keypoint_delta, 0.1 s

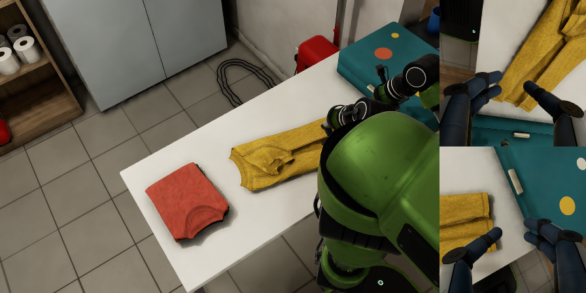R 361 995 824, 15 87 47, 94 -27 21, 30, tips 0 -24 145, 12 24 147, -12 23 147. L 219 1013 711, 5 99 15, -69 -7 72, 30, tips 0 24 145, 12 -23 147, -12 -23 147. Base. Camera 1136, -9 81 58, 99 12 0

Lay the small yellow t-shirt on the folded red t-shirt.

R503495511489509479501515474t500500501i500500500m500501501 L515500498504499499499499506t500500500i500500500m500500500 B500500500
